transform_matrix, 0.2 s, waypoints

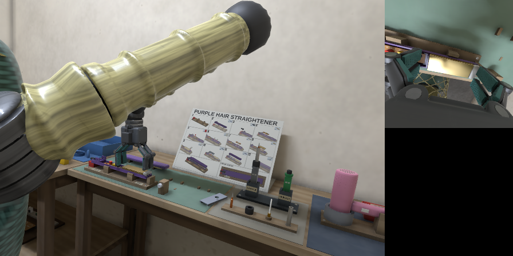R 585 -1 57, 0 -9 -100, 7 -99 9, 112. Base. Camera -101 -634 368, 85 50 -16, 52 -85 10
matrix: 0.998 0.070 -0.002 0.585 0.070 -0.994 -0.088 -0.001 -0.008 0.087 -0.996 0.057; gripper: 0.112
base: 0.000 0.000 0.000

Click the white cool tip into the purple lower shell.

matrix: 0.998 0.070 -0.002 0.585 0.069 -0.994 -0.085 -0.001 -0.008 0.085 -0.996 0.055
base: 0.000 0.000 -0.001
